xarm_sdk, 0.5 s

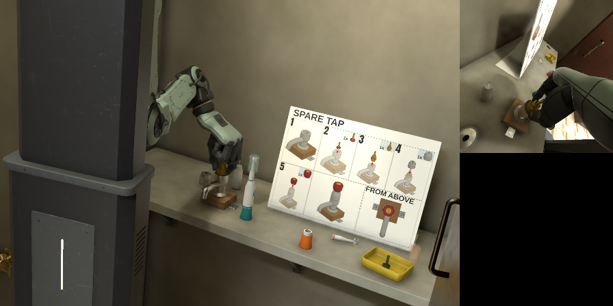R 477 -127 112, 0 0 -100, -24 -97 0, 10, tips 19 35 148, 23 74 150, 8 54 75, -13 52 67. Camera -1039 -495 758, 91 21 -36, 27 -96 11
arm.set_servo_cartesian([477.1, -126.9, 111.9, 180.0, -0.1, -14.1])
arm.set_gripper_position(71)
arm.move_thumb(18.6, 35.2, 148.1)
arm.move_index(22.8, 73.8, 150.1)
arm.move_middle(8.2, 54.1, 75.1)
arm.move_ring(-13.5, 52.0, 67.1)

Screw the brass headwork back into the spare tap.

arm.set_servo_cartesian([476.1, -125.2, 112.1, 180.1, 0.3, -12.7])
arm.set_gripper_position(83)
arm.move_thumb(18.9, 34.0, 148.1)
arm.move_index(22.8, 75.0, 150.1)
arm.move_middle(8.2, 54.1, 75.0)
arm.move_ring(-13.5, 52.1, 67.0)
